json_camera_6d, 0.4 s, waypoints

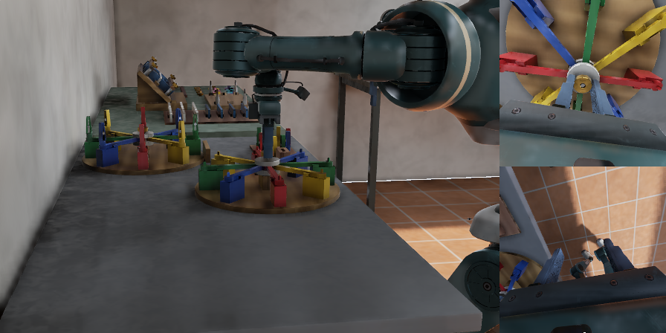R 369 -175 1722, -1 97 25, 99 -4 17, 69. L 41 -36 1494, -1 97 24, 6 24 -97, 28. Base. Camera 427, 0 -97 -24
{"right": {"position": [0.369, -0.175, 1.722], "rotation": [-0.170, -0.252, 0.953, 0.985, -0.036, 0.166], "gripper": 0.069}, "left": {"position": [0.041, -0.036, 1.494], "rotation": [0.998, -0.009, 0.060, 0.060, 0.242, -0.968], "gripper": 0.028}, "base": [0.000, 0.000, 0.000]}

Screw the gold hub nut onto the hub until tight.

{"right": {"position": [0.369, -0.175, 1.722], "rotation": [-0.170, -0.252, 0.953, 0.985, -0.036, 0.166], "gripper": 0.069}, "left": {"position": [0.041, -0.036, 1.494], "rotation": [0.673, 0.185, -0.717, -0.740, 0.160, -0.653], "gripper": 0.019}, "base": [0.000, 0.000, 0.000]}
